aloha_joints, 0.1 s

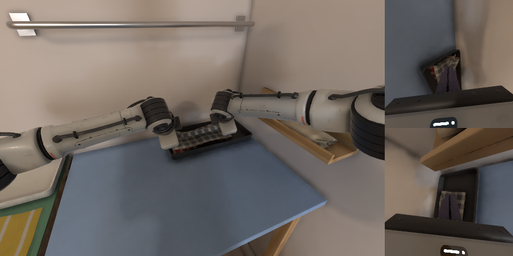R joints 102 8 -120 58 67 -53 -36, 766 -128 63, 72 -16 -68, -69 -27 -67, 3. L joints 85 22 -84 85 45 -71 -7, 681 73 65, 70 -4 -71, 69 28 66, 2. Torso joints 196. Base. Head 0 32. Camera 160 0 427, 85 0 -53, 0 -100 0
[1.478, 0.385, -1.473, 1.479, 0.792, -1.245, -0.116, 0.02, 1.780, 0.141, -2.101, 1.006, 1.174, -0.933, -0.632, 0.02, 0.196, 0.000, 0.000, 0.000, 0.002, 0.561]

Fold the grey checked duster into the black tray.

[1.473, 0.391, -1.478, 1.503, 0.769, -1.248, -0.096, 0.00, 1.782, 0.146, -2.110, 1.026, 1.149, -0.930, -0.600, 0.01, 0.196, 0.000, 0.000, 0.000, 0.002, 0.561]
